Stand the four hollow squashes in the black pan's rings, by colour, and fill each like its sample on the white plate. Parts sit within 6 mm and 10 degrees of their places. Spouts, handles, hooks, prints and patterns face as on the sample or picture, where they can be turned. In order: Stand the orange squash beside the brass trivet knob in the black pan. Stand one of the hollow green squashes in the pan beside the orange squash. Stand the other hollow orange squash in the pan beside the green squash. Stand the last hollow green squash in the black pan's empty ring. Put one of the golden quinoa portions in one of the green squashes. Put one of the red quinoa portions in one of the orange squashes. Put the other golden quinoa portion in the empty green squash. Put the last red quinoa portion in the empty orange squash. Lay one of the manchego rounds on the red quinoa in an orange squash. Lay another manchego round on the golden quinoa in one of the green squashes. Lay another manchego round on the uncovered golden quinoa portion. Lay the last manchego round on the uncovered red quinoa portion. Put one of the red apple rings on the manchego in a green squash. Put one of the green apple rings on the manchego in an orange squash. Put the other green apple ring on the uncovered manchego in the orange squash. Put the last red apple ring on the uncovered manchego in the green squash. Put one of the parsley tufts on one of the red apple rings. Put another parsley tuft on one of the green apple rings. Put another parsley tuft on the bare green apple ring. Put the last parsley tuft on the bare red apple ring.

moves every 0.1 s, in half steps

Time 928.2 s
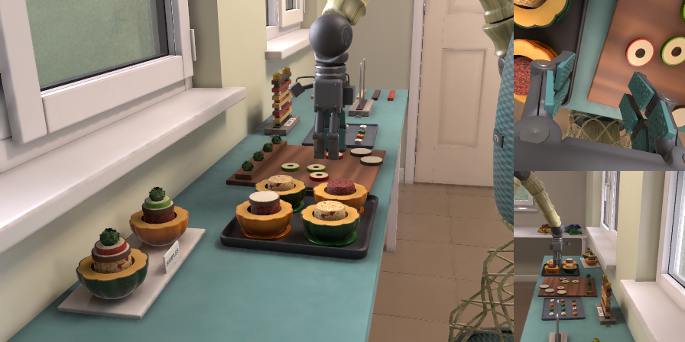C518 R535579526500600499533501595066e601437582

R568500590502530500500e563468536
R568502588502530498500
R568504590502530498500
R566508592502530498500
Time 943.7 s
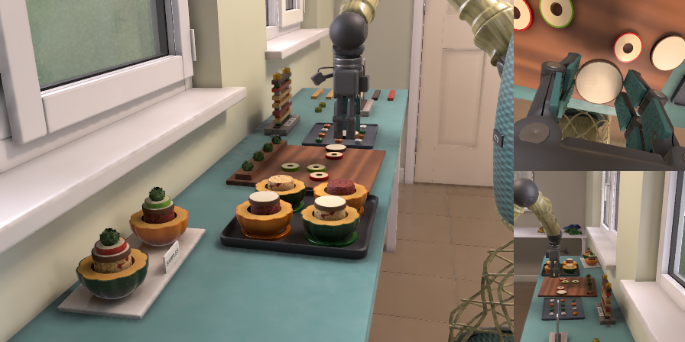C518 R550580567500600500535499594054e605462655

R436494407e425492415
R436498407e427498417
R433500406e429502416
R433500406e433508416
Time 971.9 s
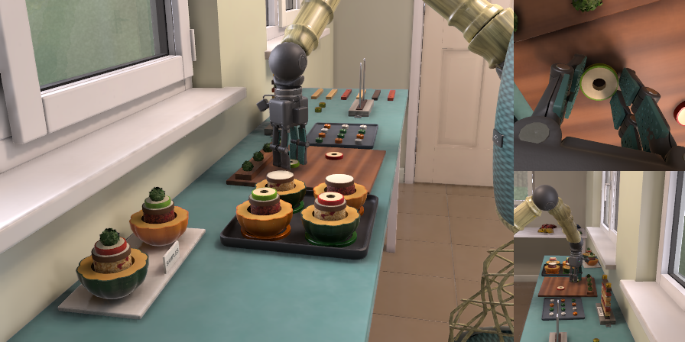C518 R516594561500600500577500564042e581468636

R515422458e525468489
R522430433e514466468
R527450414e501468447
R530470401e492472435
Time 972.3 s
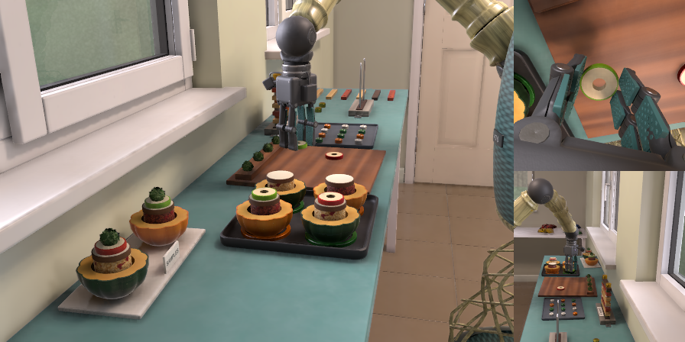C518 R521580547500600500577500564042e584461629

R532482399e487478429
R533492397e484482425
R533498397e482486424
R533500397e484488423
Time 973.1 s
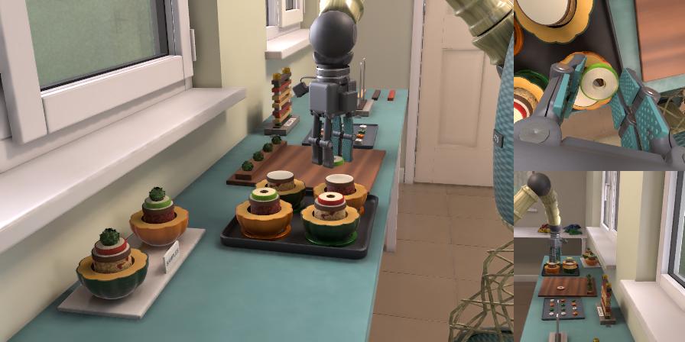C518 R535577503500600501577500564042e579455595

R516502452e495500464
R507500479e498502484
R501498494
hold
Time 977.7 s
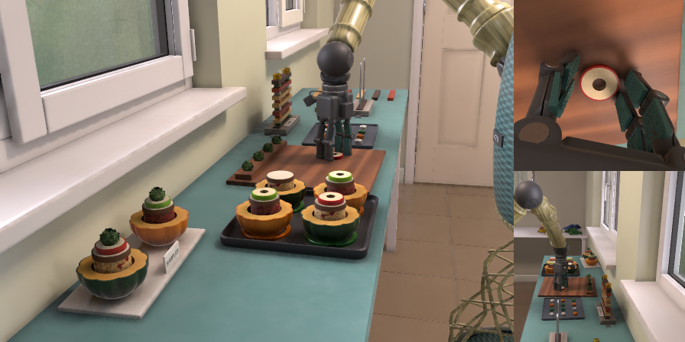C518 R546598581500600500577500564056e602465657

hold
R500500500
hold
hold
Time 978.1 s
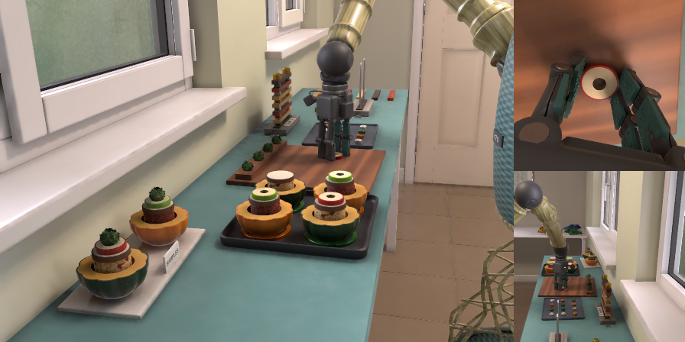C518 R546598581500600500577500564043e602465657

hold
R500480498
R497458494
R489436475e519482493
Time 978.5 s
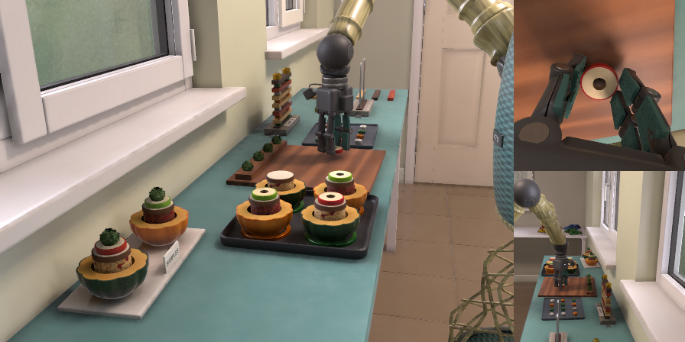C518 R545593581500600500577500564043e605463657

R478424452e505478477
R465434428e480476452
R456452411e455480433
R451472401e442486423
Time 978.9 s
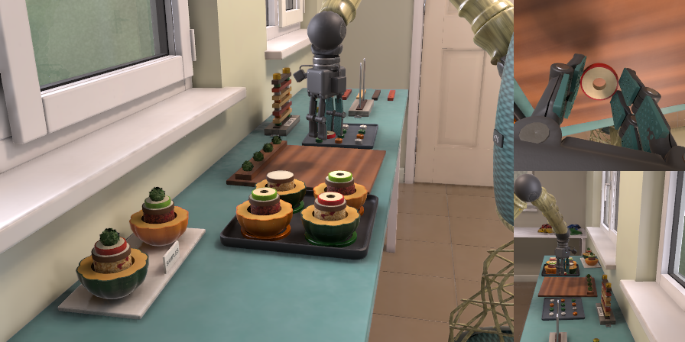C518 R537579564500600500577500564043e601459647

R451484399e437492417
R451492397e435498416
R449496398e439504415
R449500398e438508413
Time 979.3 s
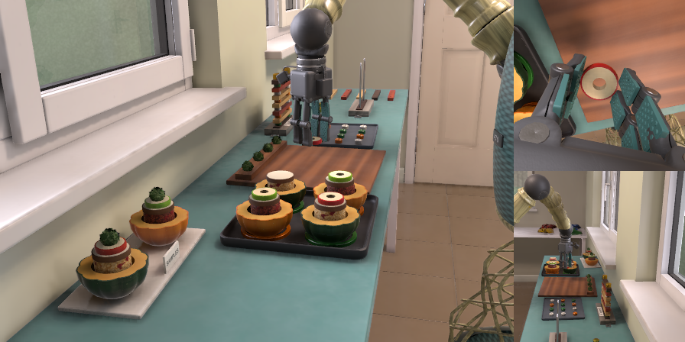C518 R526577542500600501577500564043e588458629

R449500398e443512415
R449500398e445516414
R451502399e449520416
R451502399e453522415
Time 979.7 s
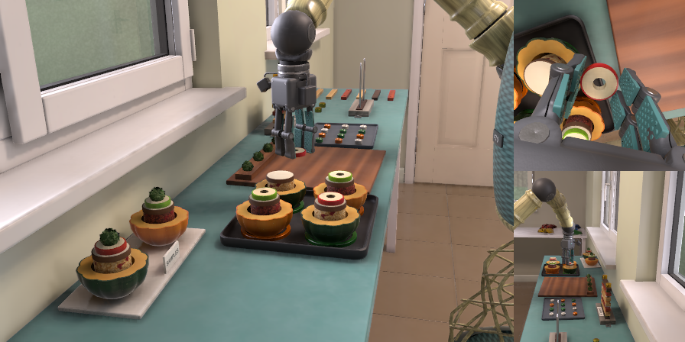C518 R515577520500600501577500564043e576461610

R452502405e457524419
R462500426e468520438
R476500451
R489500477
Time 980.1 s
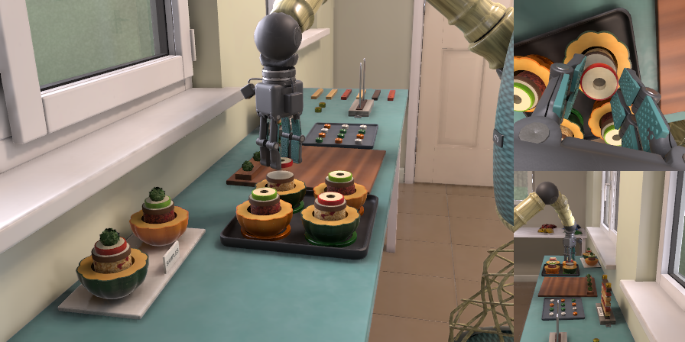C518 R508577506500600500577500564043e569465596

hold
hold
R500500500
R500502500
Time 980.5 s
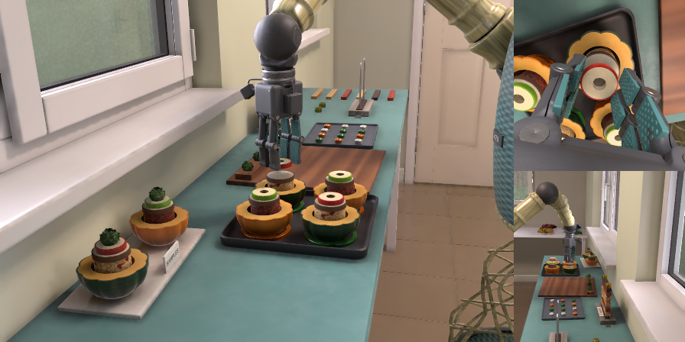C518 R508577505500600500577500564043e568465595

R500514500
R500524500
R500522500
R500512500500500500513
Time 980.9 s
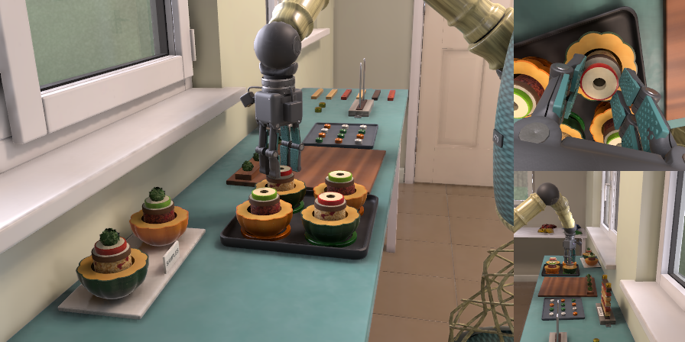C518 R508581505500600500577500564043e567466594

hold
hold
R500500500
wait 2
R499486506
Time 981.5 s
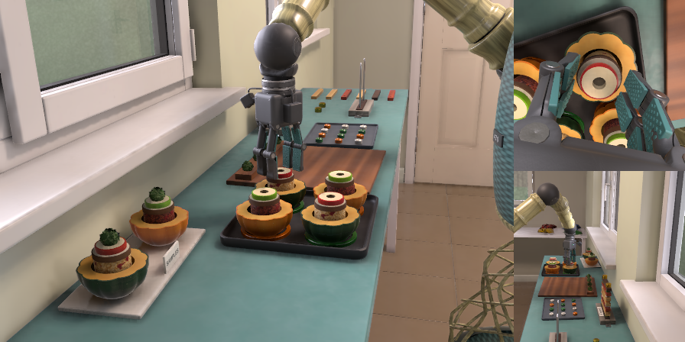C518 R508581506500600500577500564056e567466594

R494472517500498500500e509494521
R482472549502492502500e510498543
R470482582505484505488e512500563
R463492602505474509500e515502573
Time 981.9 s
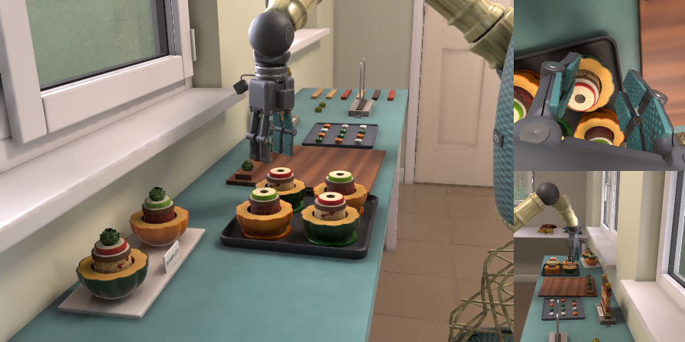C518 R503576519497600502571501570046e569466602

R463496604507466509500e515504573
R463500602507464511500e515508571
R461504602507466511500e517510568
R462514600509466511500e515514567
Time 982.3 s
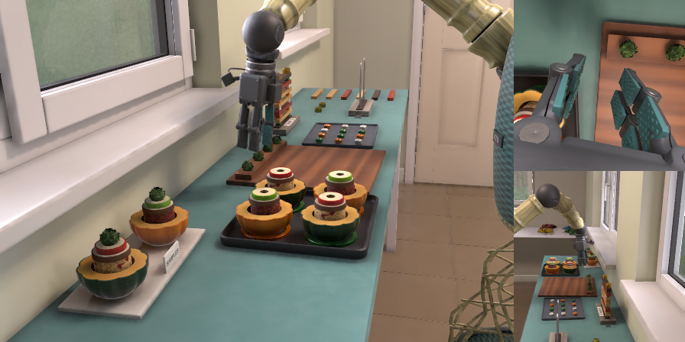C518 R495577541488599505550502587044e573467619

R467522589509466511500e512516559
R476528564507472509500e505516542
R486528534505478507500e501512522
R495518511503488506500e499504506
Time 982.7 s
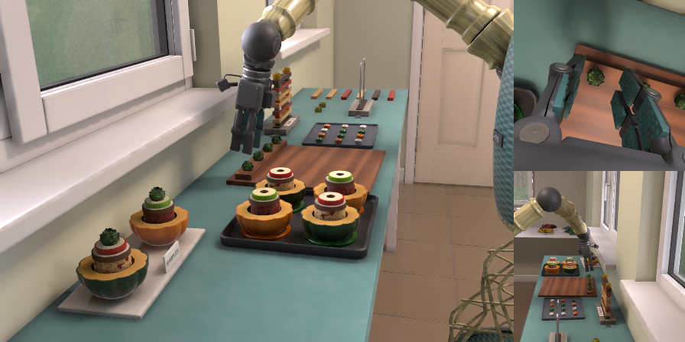C518 R490582553481598506533501594044e574471628

hold
hold
hold
R494510497
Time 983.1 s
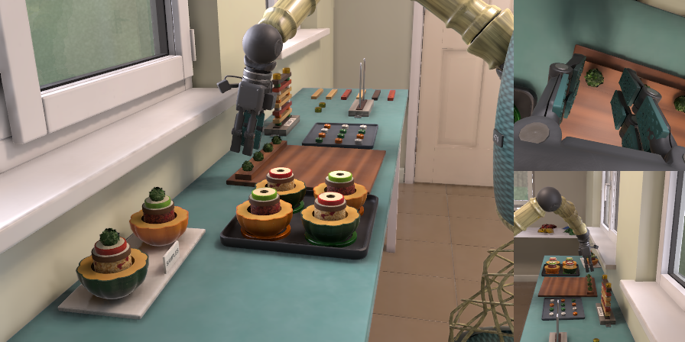C518 R490583553480598506532500595044e574471629

R489524495
R487538496
R490544499e479522493
R494534501e484520498
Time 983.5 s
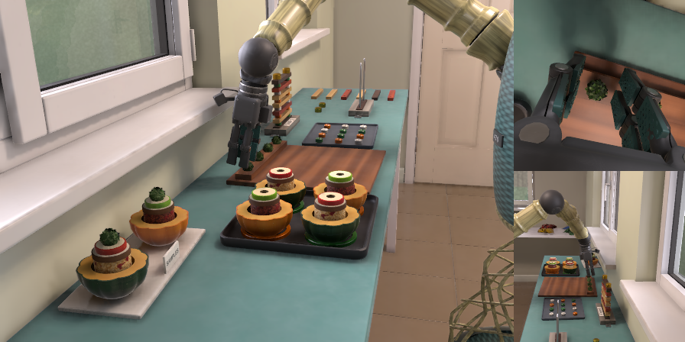C518 R488591553480598506532500595044e570474626

R498520502
R500506500
hold
R500500500
R500500500502500500483
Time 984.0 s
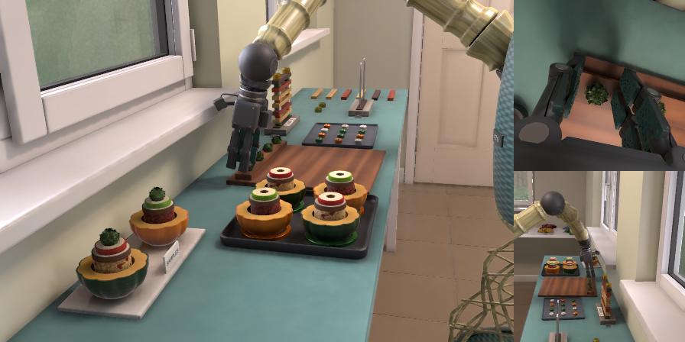C518 R488593553480598506532500595044e569476626

hold
hold
hold
hold
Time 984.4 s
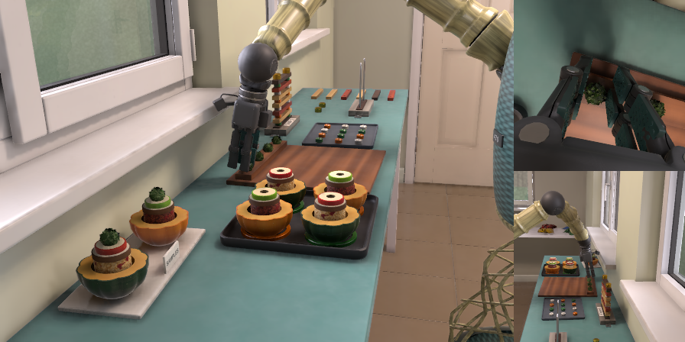C518 R488593553480598507532500595029e569475626

hold
R500484500
R500464498
R505434489e521478507
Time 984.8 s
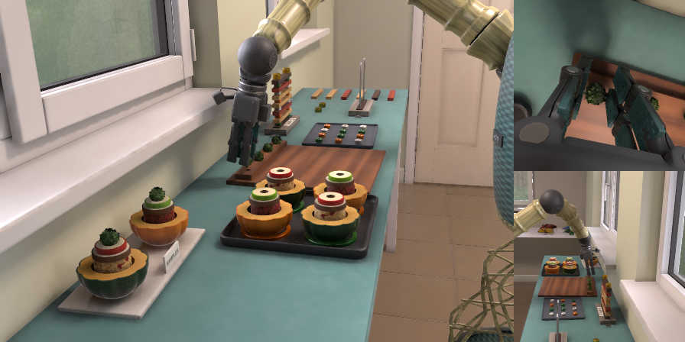C518 R488588553480598507532500595028e570474626

R511416476e525472503
R518420453
R527438428
R531460411e503472447
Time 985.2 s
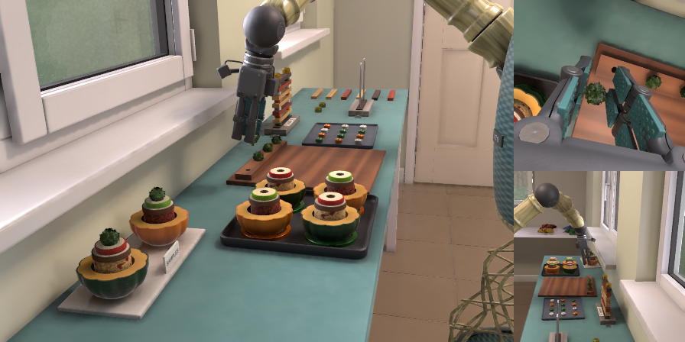C518 R492572541480598507532500595028e575466622

R536478405e495480442
R536492405e492484437
R538498402e491486431
R538504402e491490431
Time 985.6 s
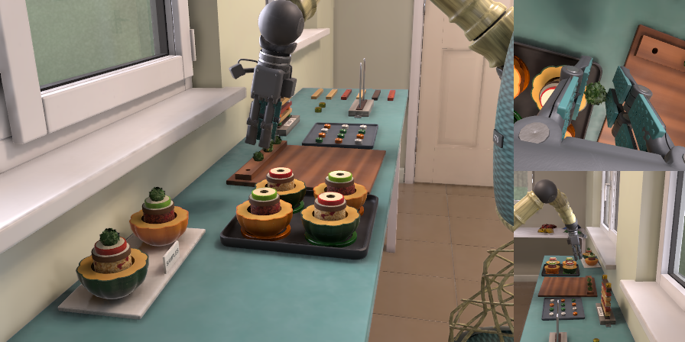C518 R500570520480598507532499595028e573463608

R535506409e489492433
R526512432
R517512460
R508508483
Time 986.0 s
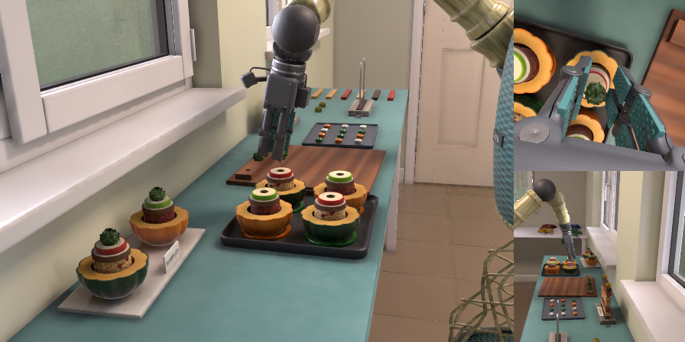C518 R505572507480598507532499595028e572461596

R501502496
hold
hold
R500510500
R500520498
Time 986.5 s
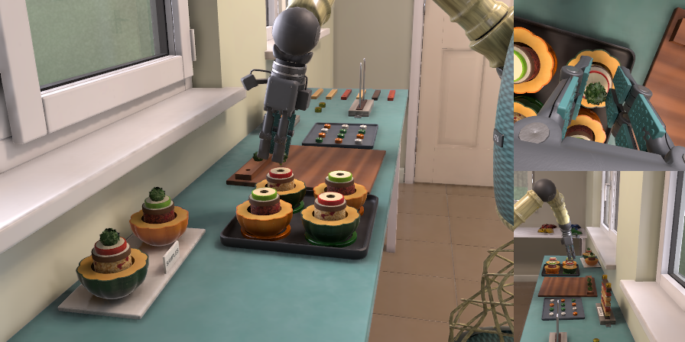C518 R505574507480598507532500595028e571462595

R500524498
R500518500
R500512500
R500508500500500500515e495508505
